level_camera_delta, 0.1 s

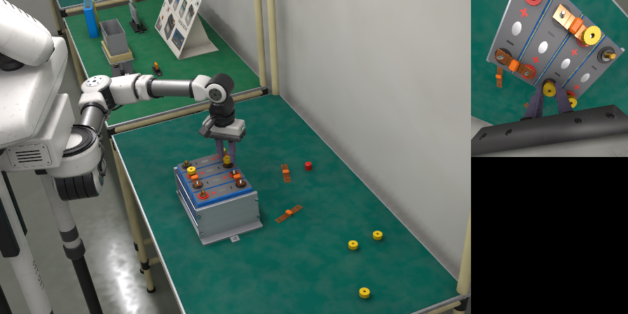R -109 1003 1461, -1 100 0, -93 0 37, 23. Base. Camera 1160, -5 57 82, 100 8 0

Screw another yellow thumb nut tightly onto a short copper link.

R500500501499554499490 B500500500
